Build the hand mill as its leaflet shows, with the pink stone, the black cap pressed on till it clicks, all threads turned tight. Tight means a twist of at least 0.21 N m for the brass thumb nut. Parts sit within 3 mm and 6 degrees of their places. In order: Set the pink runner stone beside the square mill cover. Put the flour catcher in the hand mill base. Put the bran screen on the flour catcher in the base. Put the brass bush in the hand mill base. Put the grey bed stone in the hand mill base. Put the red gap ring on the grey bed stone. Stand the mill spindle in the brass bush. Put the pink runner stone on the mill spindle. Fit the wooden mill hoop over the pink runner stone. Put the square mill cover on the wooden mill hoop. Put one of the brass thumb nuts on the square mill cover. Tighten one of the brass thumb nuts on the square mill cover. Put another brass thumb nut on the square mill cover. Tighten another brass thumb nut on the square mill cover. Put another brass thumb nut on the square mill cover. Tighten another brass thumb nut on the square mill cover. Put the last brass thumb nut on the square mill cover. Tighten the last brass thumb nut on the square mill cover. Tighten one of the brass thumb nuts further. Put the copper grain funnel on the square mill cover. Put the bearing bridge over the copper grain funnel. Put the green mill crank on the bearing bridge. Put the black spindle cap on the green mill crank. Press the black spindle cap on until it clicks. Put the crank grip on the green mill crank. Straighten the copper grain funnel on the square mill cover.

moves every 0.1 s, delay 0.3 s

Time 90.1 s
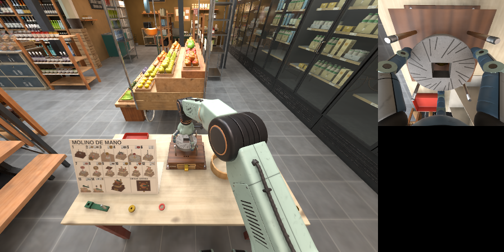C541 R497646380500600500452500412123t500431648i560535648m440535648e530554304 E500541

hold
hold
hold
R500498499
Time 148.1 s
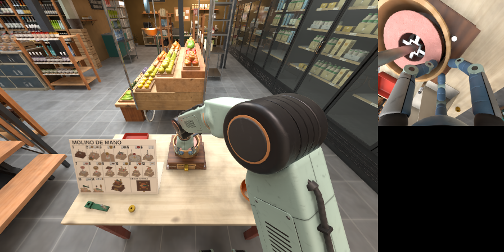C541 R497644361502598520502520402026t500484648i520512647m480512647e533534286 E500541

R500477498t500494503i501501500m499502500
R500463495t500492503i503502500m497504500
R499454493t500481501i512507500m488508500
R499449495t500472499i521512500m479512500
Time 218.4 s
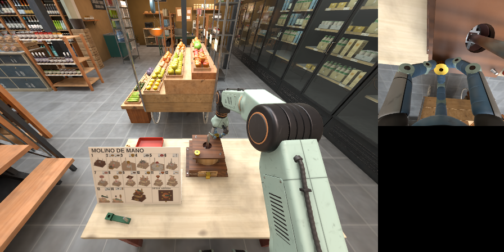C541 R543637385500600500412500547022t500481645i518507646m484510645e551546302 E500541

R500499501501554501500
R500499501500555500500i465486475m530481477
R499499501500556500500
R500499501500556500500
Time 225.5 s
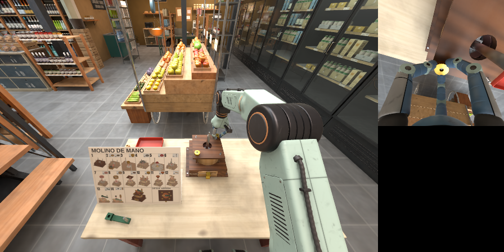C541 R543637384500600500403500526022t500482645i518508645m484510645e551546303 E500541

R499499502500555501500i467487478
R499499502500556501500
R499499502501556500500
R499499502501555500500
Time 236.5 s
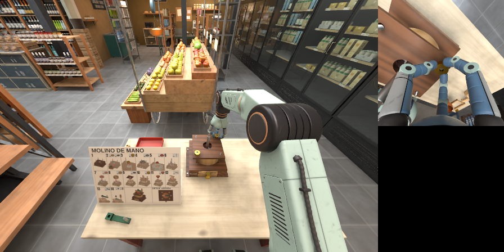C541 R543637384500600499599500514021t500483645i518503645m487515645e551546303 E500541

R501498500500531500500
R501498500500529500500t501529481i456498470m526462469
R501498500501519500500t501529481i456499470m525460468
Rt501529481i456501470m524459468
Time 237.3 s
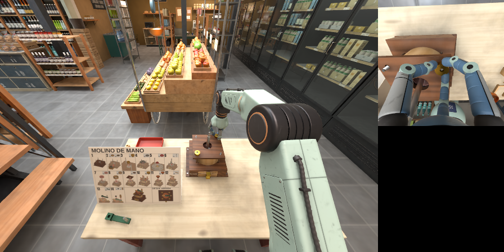C541 R543637385500600500586500449021t500483645i518500645m489518645e551546302 E500541

Rt500499500i501500500m499501500
Rt500497500i502502500m497501500
R501499500t500496500i503503500m495502500
Rt500491500i508509500m490501500
Rt500489501i509511501m488497501
Rt500494501i504511501m491495501
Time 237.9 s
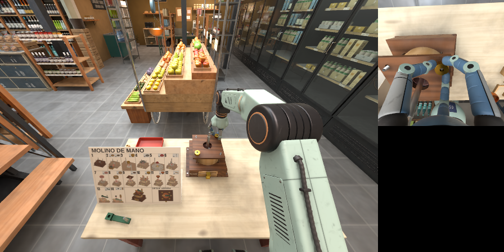C541 R543637385500600500586500448026t500480646i520500645m488520645e551546302 E500541

Ri500507501
hold
hold
Rm499499500
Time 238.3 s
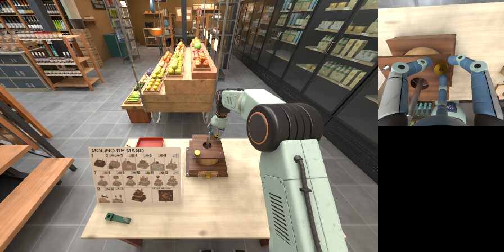C541 R543637385500600500585500448042t500470646i527511646m477517646e551546302 E500541

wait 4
R500501500
hold
hold
hold
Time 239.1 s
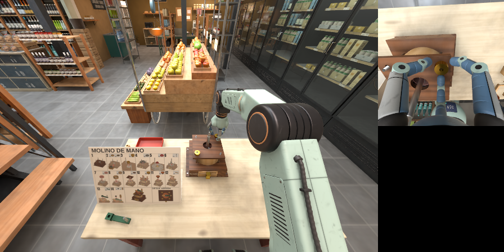C541 R543637385500600500585500448042t500471646i526514646m475514646e551546302 E500541

R501488499t500496500i503502500m497502500
R505476496500499500500
R517475486500497500500
R530482475499494500500
R539491469499492500500
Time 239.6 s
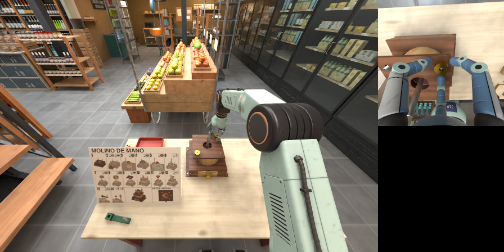C541 R543635384500600500585500448043t500471646i526514646m475515646e551545302 E500541

R542500466500490500500
R541506466500489500500
R541509466499488499500
R541512467499487499500
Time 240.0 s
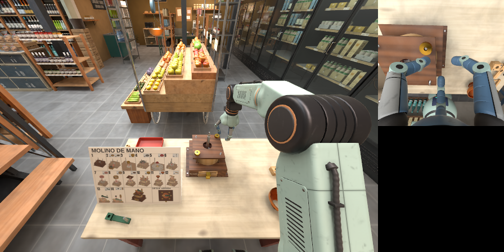C541 R555627376500600500589500455049t500467646i528516646m472516646e556536293 E500541

R541513468499487500500
R541512468500486500500
R540512467500485499500
R540513466499485499500
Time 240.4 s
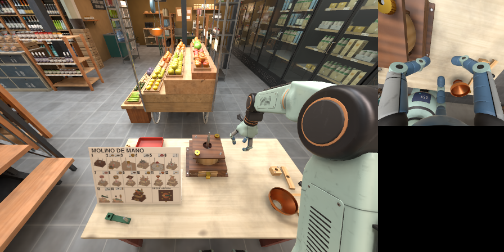C541 R573631361500600500596500472049t500467646i529516646m472516646e562528284 E500541

R541513467499485499500
R541513468500484499500
R541513467500484500500
R541513467499485500500
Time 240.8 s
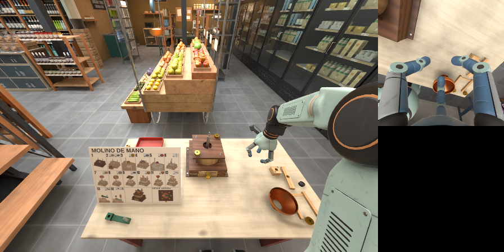C541 R591637347500600500600500494049t500467646i529516646m472516646e568525279 E500541

R541513467499485499500
R540513467500484499500
R541512467500485499500
R541512467499485499500
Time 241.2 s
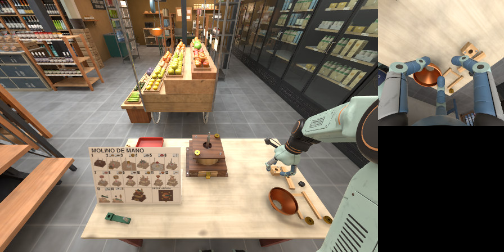C541 R610642333499600500599501517049t500467646i529516646m472516646e574524276 E500541

R541513467499486499500
R541514467500487499500
R540515468500488499500
R540517468499488499500
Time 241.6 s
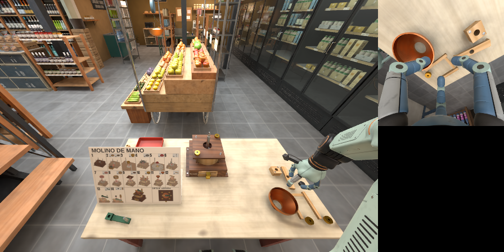C541 R628648319499600500592500539049t500467646i529516646m472516646e582526274 E500541

R539519469499489499500
R537521470500491499500
R533520472500493500500
R526515479499495500500
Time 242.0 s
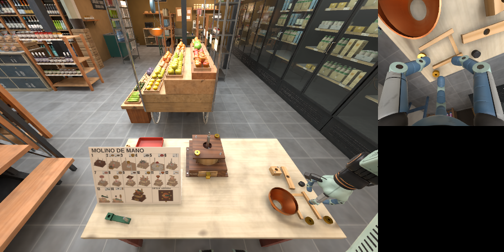C541 R646655305500600500583500556049t500467646i529516646m472516646e594529272 E500541

R518511486499497499500
R509506493
R503502497
hold
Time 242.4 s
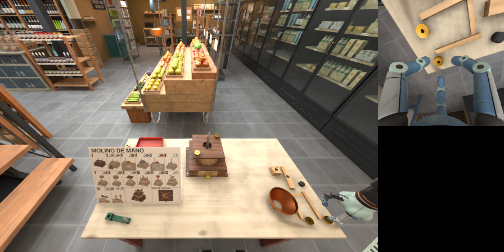C541 R660663293499600500576501565049t500467646i529516646m472516646e606536271 E500541

hold
hold
hold
hold
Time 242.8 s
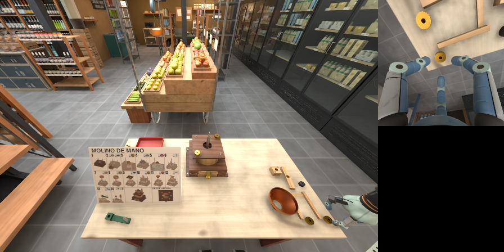C541 R663664291500600500575500566049t500467646i529516646m472516646e608537270 E500541

R499507500t500505500i496498500m503498500
R499515500
R499520500i496498500m503498500
R499521500t500503499i496498499m503498499
R499517500t500512496i485492494m514492494
R500512500t500504499i495497499m505497499
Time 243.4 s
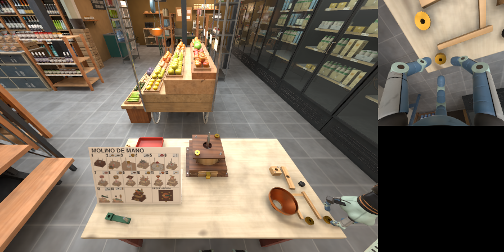C541 R662668291500600500576500566044t500471646i526515646m474515646e609539271 E500541

R500506500t500510497i487493495m512493495
R500502500t500494503i507504504m493504504
Rt500493503i508504504m492504504
Rt500492502i509505503m491505504
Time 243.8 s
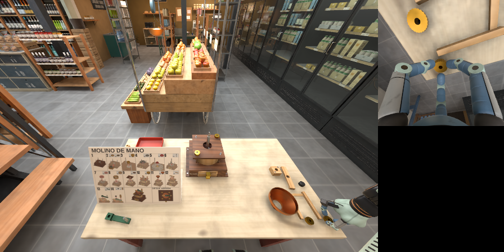C541 R662675291500600500576500566024t500479644i517510643m483510643e612543273 E500541

Rt500503501i498499501m501499502
Rt500506500i494497500m505497500
Ri494497499m506497499
Rt500504499i496498499m504498499
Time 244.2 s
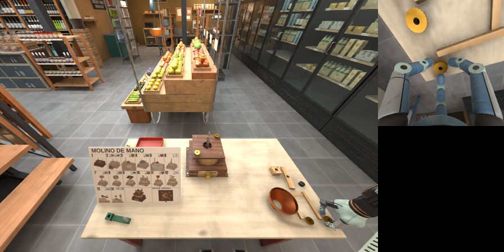C541 R662675291500600500576500566039t500472647i524514647m476514647e612543273 E500541

Rt500510496i489493494m512493494
Rt500519491i477487487m523487487
Rt500521489i475485484m525485484
hold
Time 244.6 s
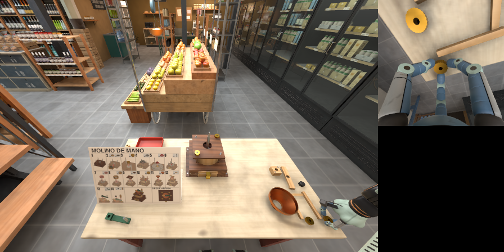C541 R662675291500600500576500566028t500478647i519511647m481511647e612543273 E500541

Ri477486486m522486486
Rt500519490i478486486
hold
R500498500500499500500
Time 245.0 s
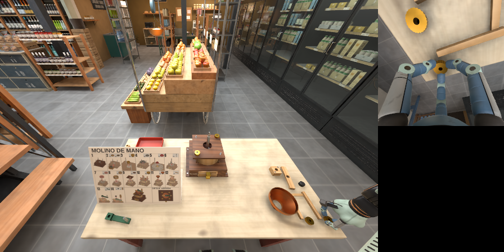C541 R662675291500600500576500566022t500480646i516510646m484510646e612543273 E500541

R499487500
R496475502500498500500
R485468508500492500500
R473466515500484500500t500522488i475484483m525484483
R463468520500476500500t500524487i472482480m528482480
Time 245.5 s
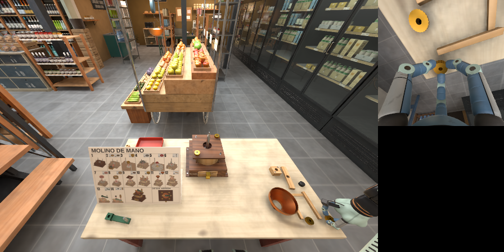C541 R662672291500600500575500566022t500480646i516510646m484510646e611542273 E500541

R459473522500471500500t500527485i469481477m530481477
R459477522500468501500i470481477
R461480522499466501500m529481478
R463484521499466501500t500526485i471481478
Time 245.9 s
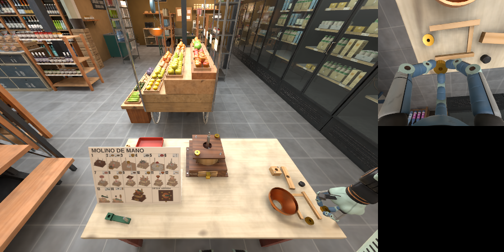C541 R649658298501600500554499584022t500480646i516510646m484510645e599531271 E500541

R465487519500466501500
R466489518500465501500
R468490517500466500500i471482479m528481479
R469490518500466500500
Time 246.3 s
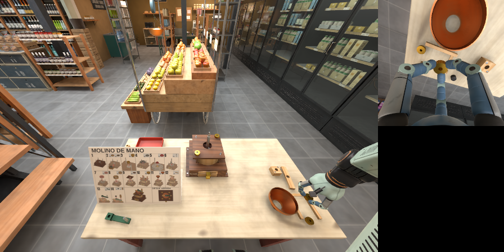C541 R632650307500600500505500600021t500480646i516510645m484510645e585525270 E500541

R469491517500465501500
R470491516500466501500
R471491516500466501500
R471491516500466500500
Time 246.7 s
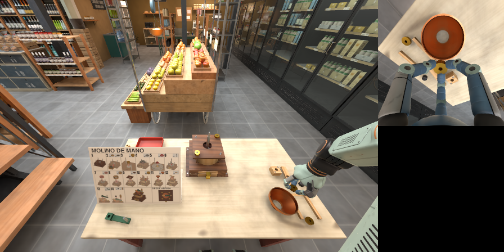C541 R618645314501600500454501589022t500480646i516510646m484510645e576521269 E500541

R471491516500466500500
R471492516500466501500
R471491516500466501500
R470491516500466500500
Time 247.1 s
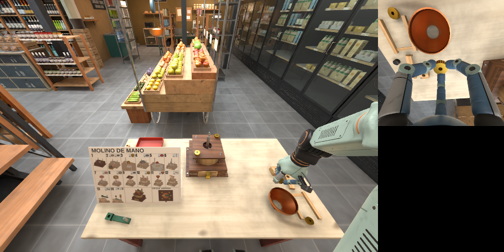C541 R604641321501600500416501554022t500480646i516510646m484510645e570519268 E500541

R470491516500466500500i472481479m527481479
R470491517500466501500
R470491517500466501500
R468490517500466500500
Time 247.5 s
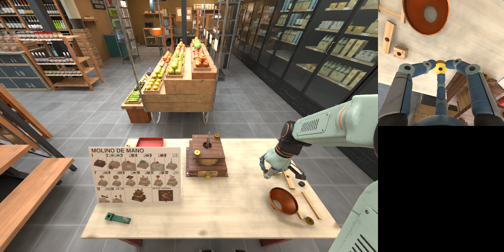C541 R591638328501600500400501504022t500480646i516510646m484510645e565518267 E500541

R468490517501466500500
R466490518500465501500
R465490519500466501500
R462489521500466500500
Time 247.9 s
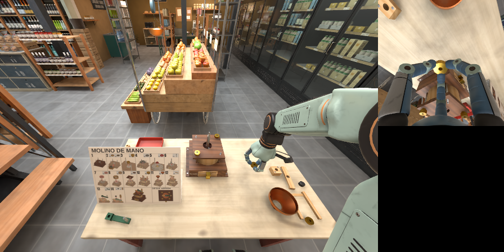C541 R577633335501600500411501454022t500480646i516510646m484509645e562518267 E500541

R460488522500467500500
R459489523500469501500
R460491522500472501500
R467494517500479501500
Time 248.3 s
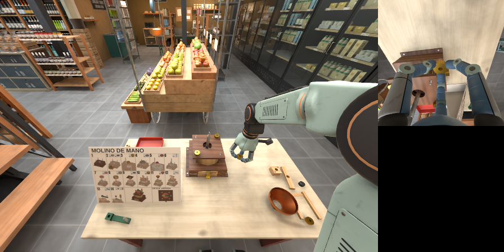C541 R561629344501600500447501415022t500480646i516510646m484509645e558519269 E500541

R477495512501487501500
R489498506501494500500i472481479m527480479
R497499502500498500500
hold
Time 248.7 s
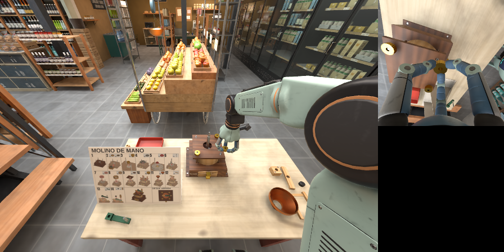C541 R546625352501600500481500402022t500480646i516509646m484509645e554522274 E500541

hold
R500500500
hold
hold
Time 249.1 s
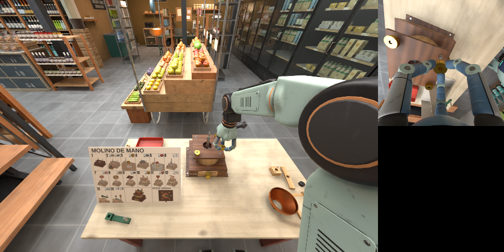C541 R544625353501600500485500401022t500480646i516509645m484509645e553523276 E500541

R500508500500500501500
R500517499500500502500
R500518499
R500514500
R500508500
R500503500501500500500
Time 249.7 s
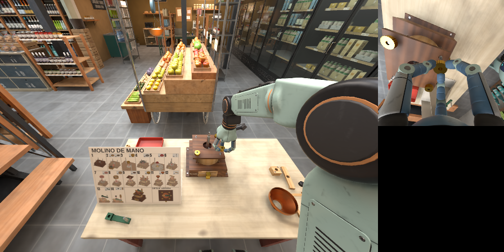C541 R544629353499600500484500401022t500480646i516509645m484509645e553523277 E500541

hold
Ri473480479m527480479
hold
hold
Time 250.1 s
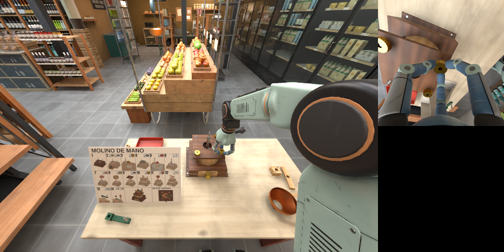C541 R544633353499600500484500401022t500480646i516509645m484509645e553524278 E500541

hold
R501500500
hold
R500500500
hold
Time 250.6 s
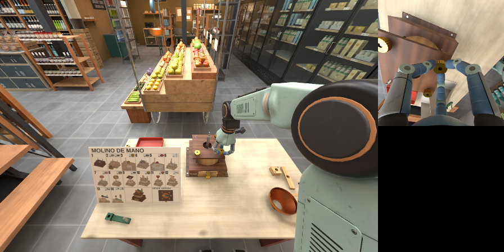C541 R544633353499600501484501401022t500480646i516509645m484509645e553524278 E500541

hold
R500503500
R500506500
hold
hold
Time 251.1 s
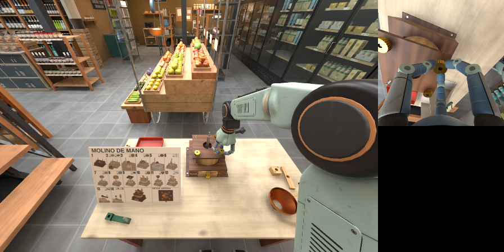C541 R544633353499600501484501401022t500480646i516509645m484509645e553524278 E500541

R500500500
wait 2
R500503500
R500505500
hold
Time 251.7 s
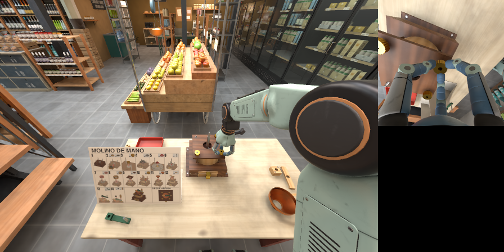C541 R544634353499600501484501401022t500480646i516509645m484509645e553525279 E500541

hold
hold
R500500500500523500500m526479479
R499500500500546500500
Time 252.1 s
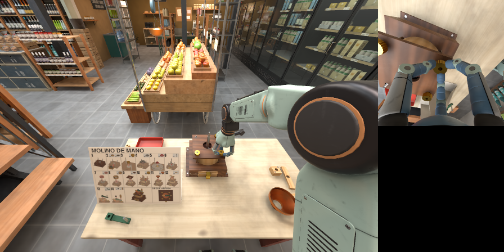C541 R544636353499600501484501401022t500480646i516509645m484509645e553525280 E500541

R499500500500554500500
R499500500500555500500
R499500501500555501500
R499500501500555501500
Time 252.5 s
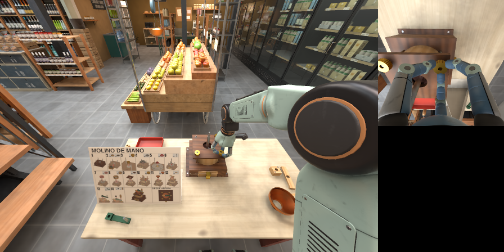C541 R544636353499600501443501418022t500480646i516509645m484509645e552525279 E500541

R499500501499554500500
R499500501499554500500
R499500501500556501500
R500500501501555500500
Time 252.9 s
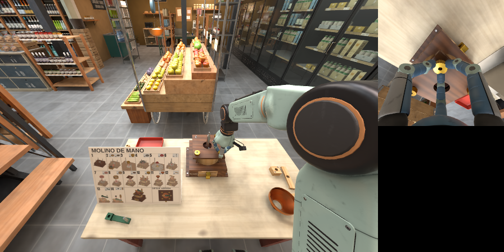C541 R543636353500600501401501485022t500480646i516509645m484509645e552525280 E500541

R500500501500556500500t500528484
R500500501500555501500
R500500501500555501500
R500500501500555500500
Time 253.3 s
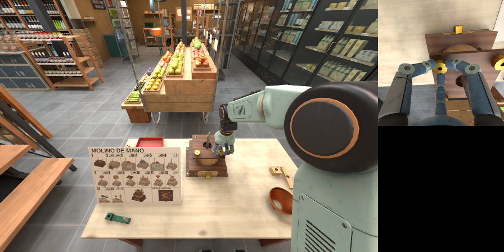C541 R543636353502600500423501563022t500480646i516508645m484509645e552525280 E500541

R500500501500556500500
R500500500500555500500
R500500500501554500500
R500500500501555500500
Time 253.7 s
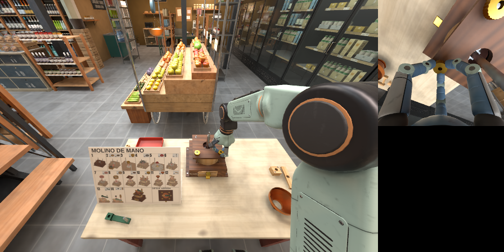C541 R543636354501600499495501600022t500480646i516508645m484509645e552526281 E500541

R500500500500556500500
R500500500500555500500
R500500500500555500500
R500500500501556500500
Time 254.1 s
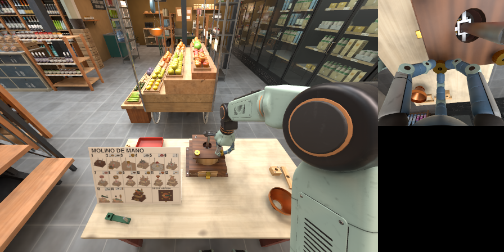C541 R544636354501600499571500571022t500480646i516509645m484509645e552526281 E500541

R500500500501555500500
R500500500500555500500
R500500500500555500500
R499500500500556500500
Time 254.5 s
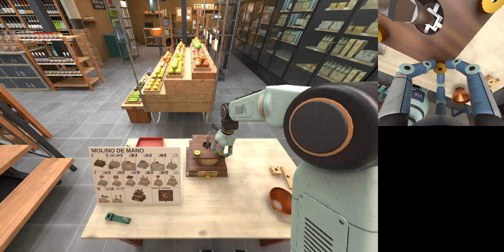C541 R544636353500600499600500495022t500480646i516509645m484509645e552526281 E500541

R499500500500554500500
R499500500500551500500
R499500500500532500500i473481480m525479480
hold
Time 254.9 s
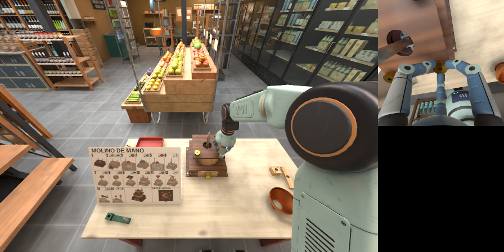C541 R544636353499600499564500423022t500480646i516509645m484509645e552526281 E500541

hold
hold
Rt500515493i485489492m514489492
Rt500500499i499500500m501500500
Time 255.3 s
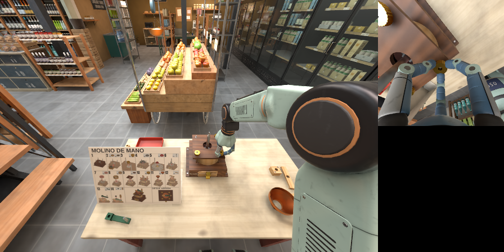C541 R544636353499600500530500405022t500480646i516509646m484509646e553525280 E500541

Rt500498500i502501500m498501500
R500500500500495500500t500496500i503502500m496502500
R500501500501476500500t500494500i505503500m494503500
R500501500501457500500t500494500i506503500m494503500
R500500500501448499500t500497500
R500500501500445499500
R500500501500445500500i501500500
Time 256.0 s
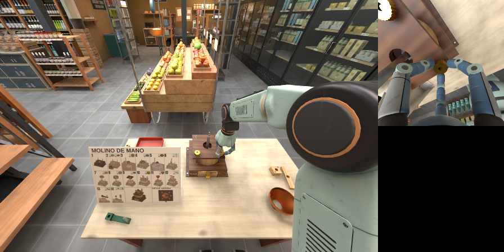C541 R544636353499600500545501411031t500475646i519511646m480511646e553525280 E500541

R500500500500445500500
R500500500501445500500
R499500500501445500500
R500500500500445499500
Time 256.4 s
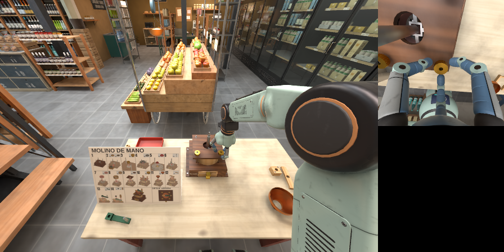C541 R544636353499600500596501471039t500472646i524514646m476513646e552526281 E500541

R500500500500445499500
R500501501500445500500
R499501500500445500500
R500500500500445499500
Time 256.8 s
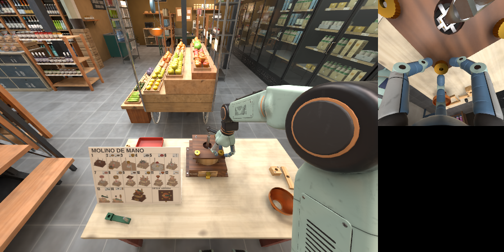C541 R544636353500600500586500551039t500472646i524513646m476513646e552526280 E500541

R500500500500444500500
R500500500500445500500
R500500500500445500500
R500500500500445500500
